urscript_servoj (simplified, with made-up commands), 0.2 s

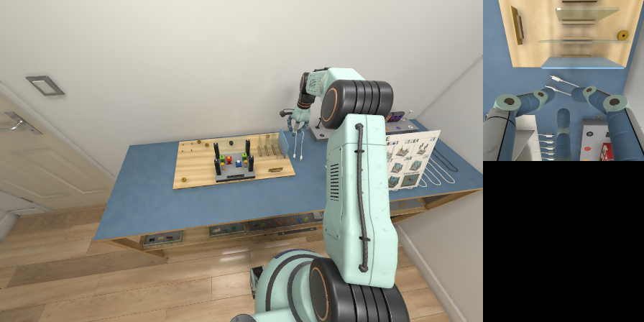R joints 14 50 62 1 65 16, 626 -154 191, -1 0 -100, 87 -50 -1, 26, tips 0 -22 146, 18 10 146, -18 11 147. Torso joints 321. Base. Head -7 53. Camera 42 200 764, 60 -8 -80, -13 -99 0
servoj([0.2400, 0.8745, 1.0800, 0.0136, 1.1305, 0.2769])
rq_move(208)
set_thumb([0.000, -0.022, 0.146])
set_index([0.018, 0.010, 0.146])
set_middle([-0.018, 0.011, 0.147])
set_torso([0.321])
set_base([0.000, 0.000, 0.0000])
set_head([-0.1297, 0.9254])

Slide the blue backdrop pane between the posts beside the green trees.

servoj([0.1891, 0.9782, 0.9328, 0.0129, 1.1672, 0.3258])
set_thumb([0.000, -0.021, 0.146])
